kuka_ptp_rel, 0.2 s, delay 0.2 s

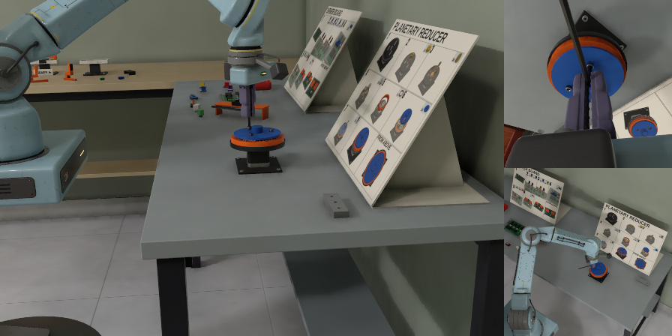R joints -32 56 -72 103 36 81 138, 556 -97 108, 0 1 -100, 65 76 1, 3. Torso joints 416. Camera 469 -1267 349, 8 95 -29, 100 -9 -2

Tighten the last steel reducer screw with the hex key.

PTP_REL {A1 1.64, A2 -3.18, A3 4.04, A4 -0.53, A5 -2.65, A6 -3.31, A7 -11.81}
GRIP(0.0)
